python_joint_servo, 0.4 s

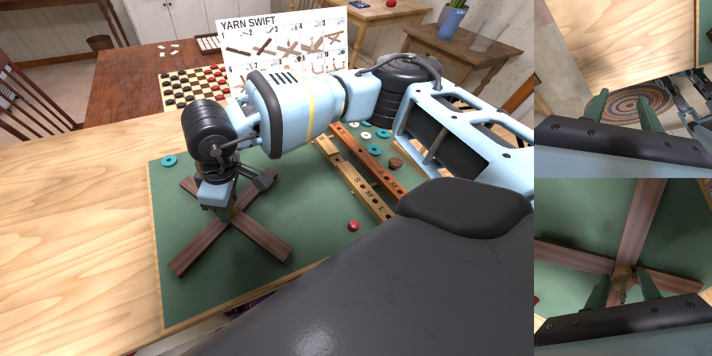R joints 114 30 -91 111 -96 88 30, 450 -92 853, 0 0 -100, -78 63 0, 46. L joints 137 71 -86 118 105 -105 10, 416 354 1025, 0 0 -100, -63 -77 0, 50. Torso joints 371. Base. Head -30 51. Camera 192 -38 1266, 54 -32 -78, -51 -86 0
right.servo_j([1.998, 0.518, -1.591, 1.932, -1.669, 1.540, 0.527])
right.gripper.move(0.046)
left.servo_j([2.396, 1.239, -1.504, 2.054, 1.832, -1.837, 0.168])
left.gripper.move(0.050)
torso.move(0.371)
base.move(0.000, 0.000, 0.000)
head.move(-0.530, 0.896)

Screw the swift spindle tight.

right.servo_j([2.017, 0.518, -1.614, 1.933, -1.660, 1.519, -0.302])
left.servo_j([2.395, 1.239, -1.505, 2.055, 1.831, -1.836, 0.168])
